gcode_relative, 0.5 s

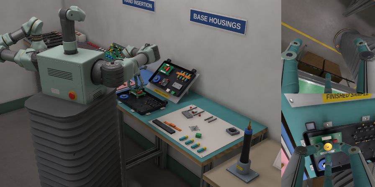R 558 -38 837, -1 -19 -98, -89 -44 9, 29, tips 0 -23 146, 19 12 146, -20 11 147. L 220 421 1041, 0 0 -100, 56 -83 0, 142, tips 0 82 147, 71 -41 147, -71 -41 147. Base. Camera -1076 -987 1711, 78 44 -44, 48 -88 -2

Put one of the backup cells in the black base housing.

T1 G91 G1 X-51.6 Y-63.8 Z10.9 A1.3 B-1.1 C-5.8 S29.2
T2 G91 G1 X0.0 Y-0.4 Z0.2
